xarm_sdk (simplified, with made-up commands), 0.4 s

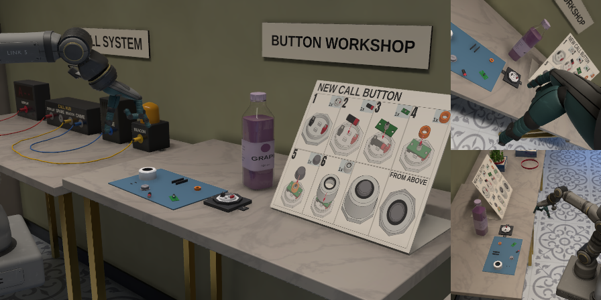R 391 -95 240, 0 0 -100, 100 0 0, 61, tips 13 -11 103, 13 89 104, 5 37 63. Base. Camera 4 -1270 513, 46 85 -26, 88 -48 -1
arm.set_servo_cartesian([390.7, -94.7, 240.1, 179.9, 0.1, 90.0])
arm.set_gripper_position(641)
arm.move_thumb(12.7, -10.6, 103.2)
arm.move_index(13.3, 88.8, 103.9)
arm.move_middle(5.3, 36.8, 62.8)
base.move(0.0, 0.0, 0.0)

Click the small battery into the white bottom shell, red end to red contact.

arm.set_servo_cartesian([391.2, -95.4, 239.8, 179.9, 0.1, 90.0])
arm.set_gripper_position(640)
arm.move_thumb(12.6, -10.3, 103.3)
arm.move_index(13.8, 89.0, 104.3)
arm.move_middle(5.3, 36.8, 62.6)
base.move(60.5, -94.6, 8.5)
